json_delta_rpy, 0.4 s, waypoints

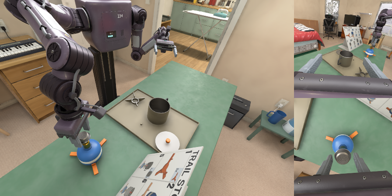R 588 -438 154, 0 0 -100, 68 -73 0, 55. L 430 154 247, 75 -65 -14, -65 -76 6, 110. Base. Camera 897 -468 575, -50 54 -67, 67 73 9

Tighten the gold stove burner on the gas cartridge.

{"right": {"position": {"x": -0.3, "y": 0.2, "z": 0.0}, "rotation": {"roll": 0.1, "pitch": 0.1, "yaw": -0.1}, "grip": 0.00}, "left": {"position": {"x": 0.0, "y": 0.1, "z": 0.0}, "rotation": {"roll": 0.0, "pitch": -0.1, "yaw": 0.0}}}
